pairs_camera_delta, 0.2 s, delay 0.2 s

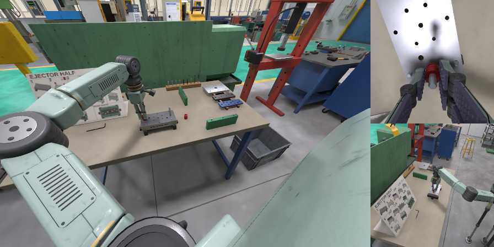R -221 -48 653, 1 74 68, 3 68 -74, 20. Base. Camera 504, 0 -74 -67

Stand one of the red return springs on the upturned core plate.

position x=+0 y=+3 z=+3 rotation rx=+0.0 ry=+0.3 rz=-0.4 grip=+12
